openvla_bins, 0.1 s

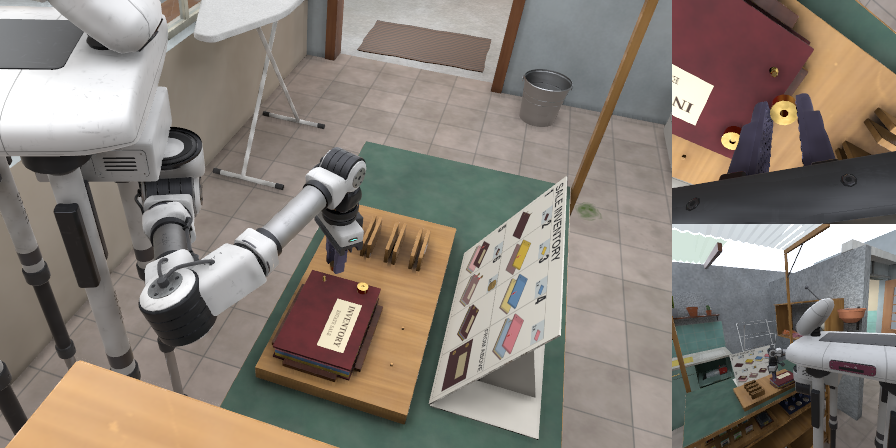R -1 76 1161, -6 76 65, -45 -60 66, 21. Camera 916, 6 -76 -65

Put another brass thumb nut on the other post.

127 129 128 129 124 125 37
